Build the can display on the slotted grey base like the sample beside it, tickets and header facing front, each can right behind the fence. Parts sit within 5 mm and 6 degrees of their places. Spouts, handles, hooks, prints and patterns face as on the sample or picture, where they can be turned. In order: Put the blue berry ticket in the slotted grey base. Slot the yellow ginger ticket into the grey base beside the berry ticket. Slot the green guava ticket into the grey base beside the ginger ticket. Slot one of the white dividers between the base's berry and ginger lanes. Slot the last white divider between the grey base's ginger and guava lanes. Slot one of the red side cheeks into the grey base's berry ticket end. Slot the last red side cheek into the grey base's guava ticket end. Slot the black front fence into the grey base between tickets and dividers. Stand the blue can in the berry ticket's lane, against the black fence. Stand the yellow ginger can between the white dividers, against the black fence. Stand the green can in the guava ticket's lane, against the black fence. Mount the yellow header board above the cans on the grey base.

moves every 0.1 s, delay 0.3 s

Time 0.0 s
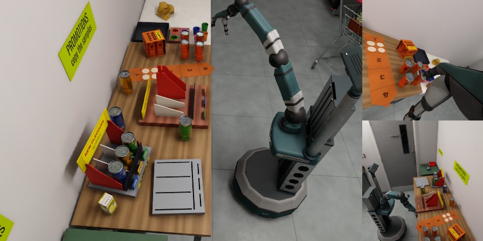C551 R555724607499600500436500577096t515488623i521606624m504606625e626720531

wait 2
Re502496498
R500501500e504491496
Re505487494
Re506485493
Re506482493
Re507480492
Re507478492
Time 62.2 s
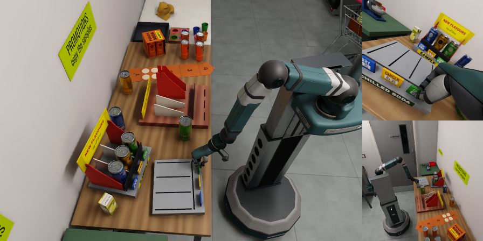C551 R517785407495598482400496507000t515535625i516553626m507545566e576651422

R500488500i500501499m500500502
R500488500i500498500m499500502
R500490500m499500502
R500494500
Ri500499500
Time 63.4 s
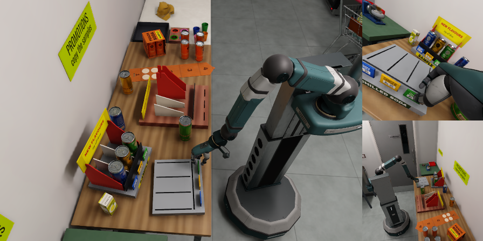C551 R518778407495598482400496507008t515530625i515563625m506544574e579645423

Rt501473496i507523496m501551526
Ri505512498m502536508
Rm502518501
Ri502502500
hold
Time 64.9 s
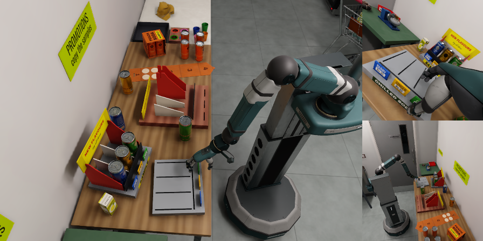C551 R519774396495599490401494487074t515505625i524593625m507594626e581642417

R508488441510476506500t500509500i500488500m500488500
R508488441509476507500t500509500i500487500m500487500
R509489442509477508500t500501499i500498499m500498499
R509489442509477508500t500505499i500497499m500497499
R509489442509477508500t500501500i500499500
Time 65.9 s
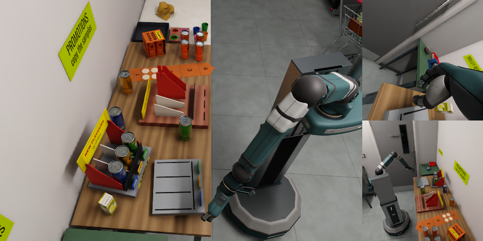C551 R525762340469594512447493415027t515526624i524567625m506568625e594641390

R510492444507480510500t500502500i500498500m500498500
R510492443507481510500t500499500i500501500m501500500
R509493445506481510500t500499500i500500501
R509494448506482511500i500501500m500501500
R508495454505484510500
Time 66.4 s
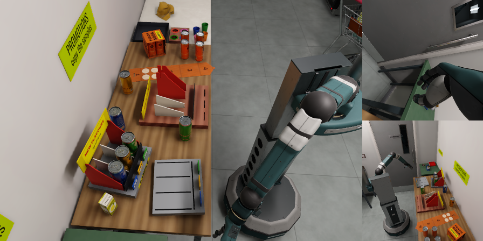C551 R528757311449585509483500401022t515528624i524566625m506566625e600647379

R507497462504487508500
R505499473503491506500
R504500482502494504500
R502500491
R501500497500499501500
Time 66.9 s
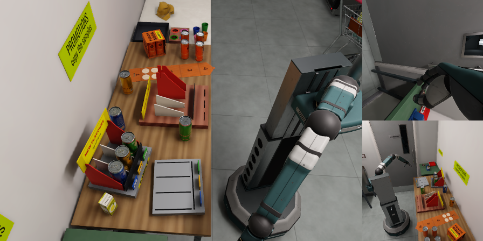C551 R531753286434575501511511401023t515528624i524566625m506566625e604658370

hold
R501500500
B500500500
B497500499
B492500499
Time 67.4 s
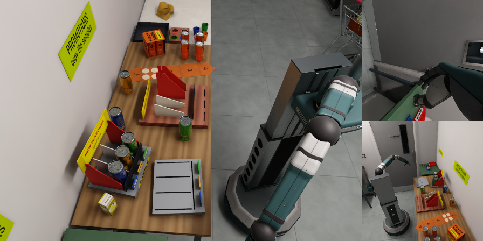C551 R531753281431572498517513402023t515528624i524566625m506566625e605661369

B485500499
B478500501
B471500502
B465499504
B460499504
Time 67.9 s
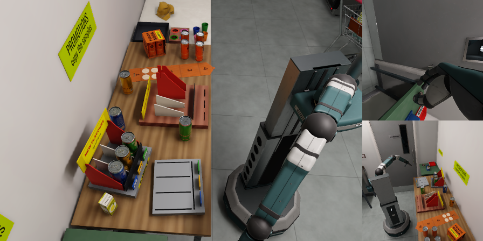C551 R528754287431572499515513402023t515528624i524566625m506566625e603661372

B455499501
B450499498
B445499497
B440499496
B436499494
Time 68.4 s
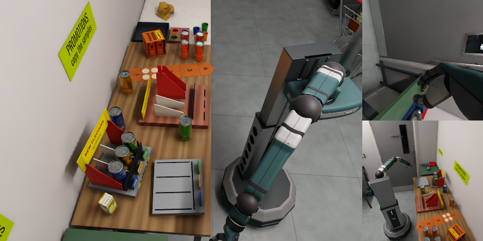C551 R522753308431572500514513402023t515528624i524566625m506566625e598661391

B433499492
B430499491
B427499489
B424500488
B423500487
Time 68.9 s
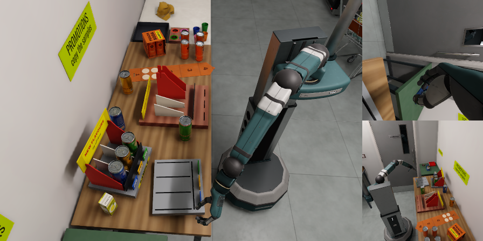C551 R513753343431572502512513402023t515528624i524566625m506566625e591661423

B423500488
B423500489
B423500488
B423500488
B425500488
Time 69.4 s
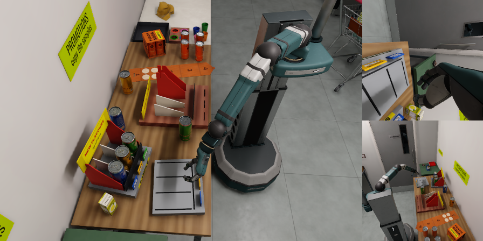C551 R501753386431572504508513401023t515528624i524566625m506566625e583661463

B427500488
B429500489
B432500489
B436500490
B439500491
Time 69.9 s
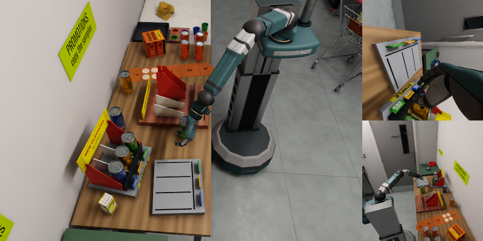C551 R491753434431572507504513401023t515528624i524566625m506566625e575661512

B443500491
B448500492
B454500492
B459500494
B465500494
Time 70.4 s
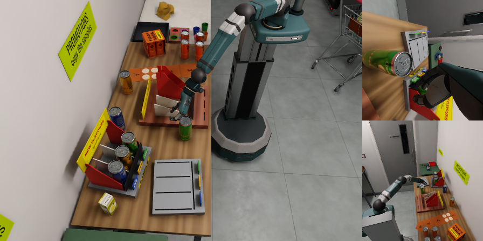C551 R485753467431572509501513401023t515528624i524566625m506566625e571661539

B471500495
B477500496
B483500497
B490500499
hold
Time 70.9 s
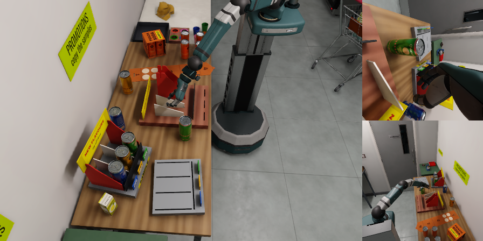C551 R481753489431572510499513401023t515528624i524566625m506566625e568661563

hold
R500502499 B500500500
R499508502
R498515505500500501500
R498521505500500502500
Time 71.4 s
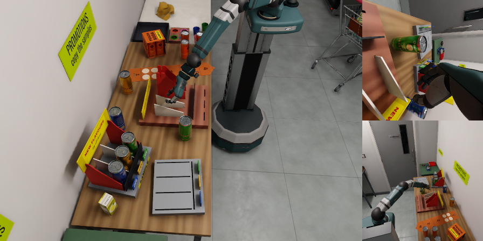C551 R480753492432572511499513401023t515528624i524566625m506566625e568661566

R498521503
R499517503
R499510502
hold
R500501500
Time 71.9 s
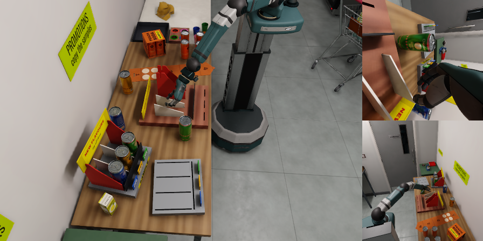C551 R479763495430571511498513401023t515528624i524566625m506566625e566667565

hold
hold
R501509498499500501500
R502519497
R502527497
R500527497t500505500i500496500m500495500
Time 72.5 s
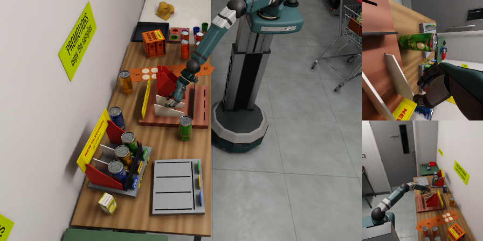C551 R479764495430571511498513401023t515528624i524566625m506566625e566669565

R501524499
R501518500i500496500m500495500
R501509500i500499500m500499500
Rt501506498i499497499m500497498
Rt500501500i500499500m500499500
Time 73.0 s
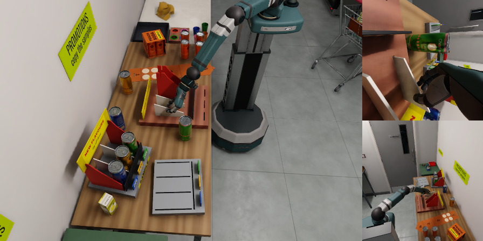C551 R479776494430571510499512401016t515532624i524563625m506562625e565680564

R500500500500500500500t500504499i500498499m500497499
Rt499501501i500497501m500497501
Rt500502501m500496501
Rt500502501i500497501m500496501
Rt500504500i500494500m500495500
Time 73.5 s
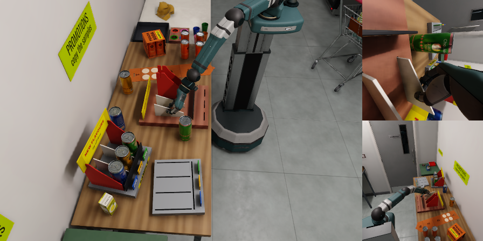C551 R479778494430570510499512401009t515536623i524560625m506559624e565681564

Rt500505500i500494500m500495500
Rt500501499i500498499m500499499
Rt500506498i499497498m500498498
Rt501510496i499496497m499497497
Rt501512496i499495498m499496498
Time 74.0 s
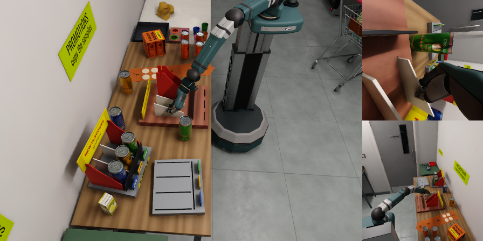C551 R479778494430570510499512401002t515537625i524555627m507553626e565681564

hold
Rt501510497i498494498
hold
hold
R500495500t500508497
R500490500i499495498
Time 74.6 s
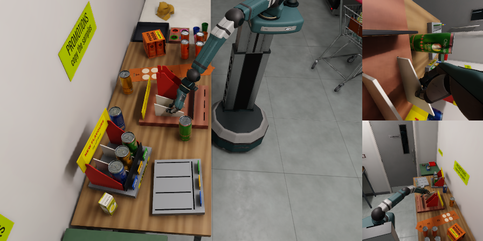C551 R479778494430571510499512401001t515539624i523556626m506554625e565681564

R500485500t500507498m500497499
R501483500
R501480500t501507498i500496499
R504477498
R512471494500499500500t501506498
R521466489499498499500
